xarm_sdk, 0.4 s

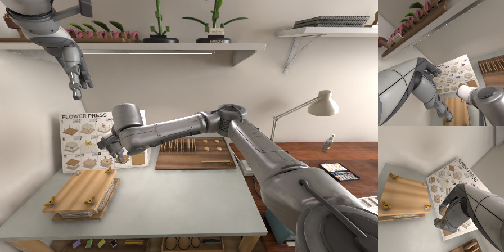R 625 37 178, 4 3 -100, 86 50 5, 12, tips 15 30 134, 16 71 136, 7 47 80, -11 43 71. L 604 52 459, -1 0 -100, -100 0 1, 104, tips 9 10 133, 25 -112 135, 6 -113 135, -11 -113 131. Base. Head -27 30. Camera 139 -40 559, 77 -39 -51, -45 -89 0
right.set_servo_cartesian([625.1, 37.2, 177.7, 177.0, -0.2, 120.3])
right.set_gripper_position(101)
right.move_thumb(15.3, 30.4, 133.8)
right.move_index(16.1, 70.6, 135.8)
right.move_middle(6.8, 47.4, 80.2)
right.move_ring(-10.8, 43.1, 71.2)
left.set_servo_cartesian([604.0, 52.1, 458.8, 179.6, -0.1, -89.8])
left.set_gripper_position(850)
left.move_thumb(8.8, 9.9, 133.1)
left.move_index(24.9, -112.5, 134.8)
left.move_middle(6.5, -112.6, 135.3)
left.move_ring(-11.4, -113.3, 131.3)
base.move(0.0, 0.0, 0.0)
head.move(-26.7, 30.2)

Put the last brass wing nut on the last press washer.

right.set_servo_cartesian([624.3, 36.9, 178.3, 177.0, -0.2, 120.3])
right.set_gripper_position(99)
right.move_thumb(15.1, 30.6, 133.8)
right.move_index(15.9, 70.4, 135.7)
right.move_middle(6.7, 47.5, 80.4)
right.move_ring(-10.8, 43.2, 71.2)
left.set_servo_cartesian([603.1, 51.6, 459.4, 179.7, -0.1, -89.8])
base.move(-25.1, -3.0, -13.9)
